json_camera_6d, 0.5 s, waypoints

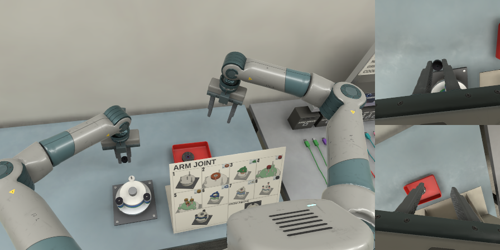R 125 -35 1097, -9 59 80, 94 32 -13, 68. L -246 133 1094, -9 58 81, 98 -9 17, 24. Base. Camera 1079, 9 -59 -80
{"right": {"position": [0.125, -0.035, 1.097], "rotation": [0.334, -0.744, 0.579, 0.939, 0.319, -0.130], "gripper": 0.068}, "left": {"position": [-0.246, 0.133, 1.094], "rotation": [-0.177, -0.807, 0.564, 0.980, -0.094, 0.175], "gripper": 0.024}, "base": [0.000, 0.000, 0.000]}

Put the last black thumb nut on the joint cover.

{"right": {"position": [0.125, -0.035, 1.097], "rotation": [0.334, -0.745, 0.578, 0.939, 0.319, -0.131], "gripper": 0.068}, "left": {"position": [-0.221, 0.159, 1.045], "rotation": [-0.952, -0.288, 0.105, 0.294, -0.757, 0.584], "gripper": 0.000}, "base": [0.000, 0.000, 0.000]}
